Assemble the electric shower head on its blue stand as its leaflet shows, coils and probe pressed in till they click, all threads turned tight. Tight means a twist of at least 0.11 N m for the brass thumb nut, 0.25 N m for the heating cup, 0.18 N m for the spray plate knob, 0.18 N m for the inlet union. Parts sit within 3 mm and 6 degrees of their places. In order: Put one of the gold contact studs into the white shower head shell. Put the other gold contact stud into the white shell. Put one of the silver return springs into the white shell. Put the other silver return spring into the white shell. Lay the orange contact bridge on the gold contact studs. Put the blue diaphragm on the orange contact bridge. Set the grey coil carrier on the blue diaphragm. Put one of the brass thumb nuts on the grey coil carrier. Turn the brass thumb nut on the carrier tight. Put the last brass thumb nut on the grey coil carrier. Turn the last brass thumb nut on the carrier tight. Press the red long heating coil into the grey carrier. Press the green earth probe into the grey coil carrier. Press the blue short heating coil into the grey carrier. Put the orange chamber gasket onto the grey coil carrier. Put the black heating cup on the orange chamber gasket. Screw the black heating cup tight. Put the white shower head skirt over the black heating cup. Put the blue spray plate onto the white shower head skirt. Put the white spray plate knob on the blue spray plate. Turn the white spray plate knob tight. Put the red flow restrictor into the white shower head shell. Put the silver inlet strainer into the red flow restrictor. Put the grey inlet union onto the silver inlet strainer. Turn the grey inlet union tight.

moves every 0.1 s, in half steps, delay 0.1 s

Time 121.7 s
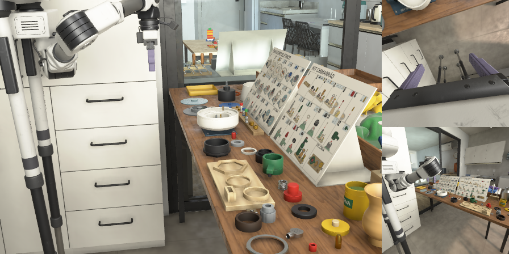C517 R462565643501600499510499400110e420526565

hold
B504500503
B513501510
B526503521
B540505532
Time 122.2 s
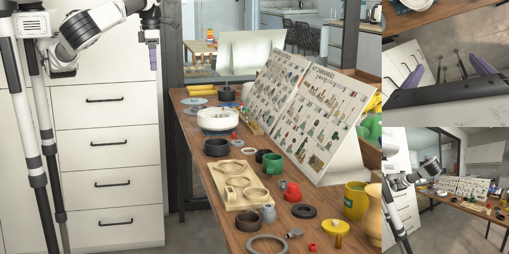C517 R466565647501600500512499401110e427526568

B551507541
B560508547
B565509551
B567509552
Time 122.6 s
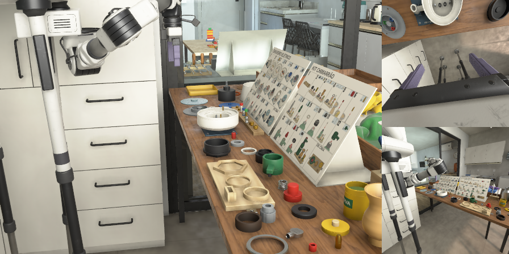C517 R486565671501600500525499403110e457526588

B565509552
B561508549
B554507544
B544506535
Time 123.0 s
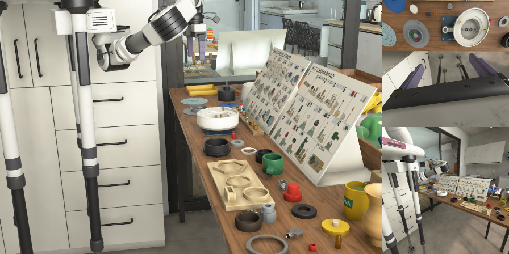C517 R504565700501600499538499408110e487526613

B532504526
B519502516
hold
hold
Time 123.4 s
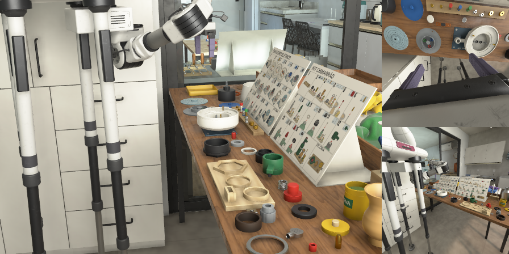C517 R510565712501600499543499410110e497526624

hold
hold
hold
hold
